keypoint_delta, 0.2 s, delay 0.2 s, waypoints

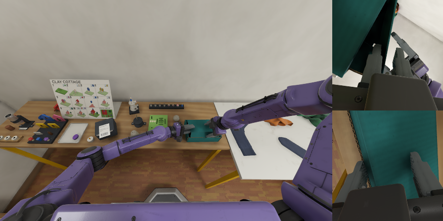R 266 617 360, -25 93 26, 1 -26 96, 67. L 163 611 370, 94 19 28, 7 -93 37, 20. Base. Head -1 50. Camera 1520, 0 76 65, 100 0 0

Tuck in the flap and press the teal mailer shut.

R501501501500498450500516491 L444483485500504497501496500 B500500500 E501500
